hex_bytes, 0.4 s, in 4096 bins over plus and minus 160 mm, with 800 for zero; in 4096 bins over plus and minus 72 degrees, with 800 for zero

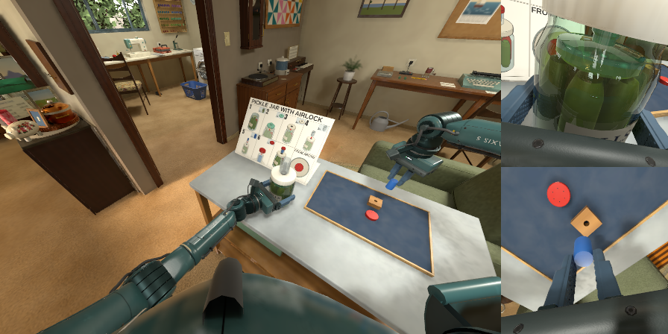R 498 411 398, 9 99 4, -39 0 92, 21. L 129 509 439, 85 7 53, 53 0 -85, 96. Base. Camera 1369, 0 67 75, 100 0 0

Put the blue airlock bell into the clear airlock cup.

BA8A095A68137FF8AFE2C800800800800800800358800800800
